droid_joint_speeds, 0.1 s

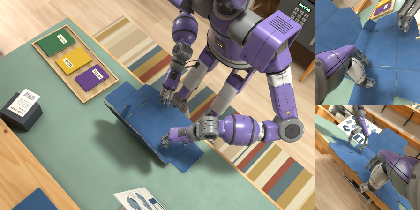R joints -16 24 -31 128 -42 -22 42, 263 -44 756, 40 18 -90, 82 36 44, 52, tips 15 14 124, 21 80 125, 4 80 125, -13 80 122. L joints 37 48 -40 119 46 -55 -7, 392 121 772, 1 0 -100, -60 80 -1, 52, tips 15 -13 124, 21 -80 125, 4 -80 125, -13 -80 121. Torso joints 430. Base. Camera 961 435 2167, -40 -30 -87, -70 71 7

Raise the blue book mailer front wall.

[0.00, -0.03, 0.02, -0.07, -0.03, 0.06, 0.02, 0.47, 0.000, 0.000, 0.000, 0.000, 0.000, 0.000, 0.000, 0.000, 0.000, 0.000, 0.000, 0.000, 0.41, -0.14, -0.29, -0.25, 0.59, -0.16, -0.81, 0.46, 0.000, 0.000, 0.000, 0.000, 0.000, 0.000, 0.000, 0.000, 0.000, 0.000, 0.000, 0.000, 0.000, 0.000, 0.000, 0.00]
